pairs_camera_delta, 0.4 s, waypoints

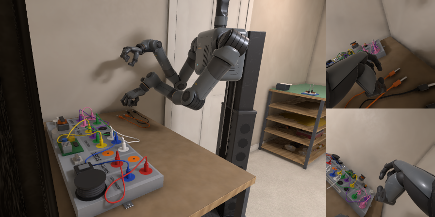R -202 -251 1098, -35 92 -20, -50 -36 -79, 9, tips 17 29 108, 26 64 109, 6 44 75, -13 40 67. L -207 -11 1192, -29 87 39, 76 -4 65, 9, tips 18 -28 107, 26 -64 109, 6 -44 75, -13 -40 67. Base. Camera 408, 4 -96 -28

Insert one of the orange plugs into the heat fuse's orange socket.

R: position x=+0 y=+0 z=+0 grip=+1 thumb thumb_x=+0 thumb_y=+0 thumb_z=+0 index index_x=+0 index_y=+0 index_z=+1 middle middle_x=+0 middle_y=+0 middle_z=+0 ring ring_x=+0 ring_y=+0 ring_z=+0 | L: position x=-3 y=+37 z=+33 rotation rx=+16.4 ry=-19.2 rz=-7.0 thumb thumb_x=+0 thumb_y=+0 thumb_z=+0 index index_x=+0 index_y=+0 index_z=+0 middle middle_x=+0 middle_y=+0 middle_z=+0 ring ring_x=+0 ring_y=+0 ring_z=+0 | base forward=+0 left=+0 turn_left=+0.0
